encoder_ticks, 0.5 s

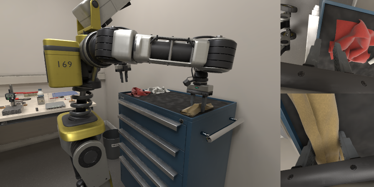R joints 82 48 -88 90 -96 85 -140, 488 -253 408, 0 0 -100, -4 100 0, 45. L joints 97 74 -89 128 -88 92 -36, 352 283 506, 9 1 -100, 100 0 9, 25. Torso joints 485. Base. Camera -117 -626 614, 55 81 -20, 83 -56 0
2976,2595,1043,3070,961,3018,451,45,3152,2891,1040,3506,1048,3099,1640,25,485,0,0,2048

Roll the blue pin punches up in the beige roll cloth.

2977,2579,1044,3044,962,3020,441,39,3152,2891,1040,3505,1048,3099,1639,25,485,0,0,2048
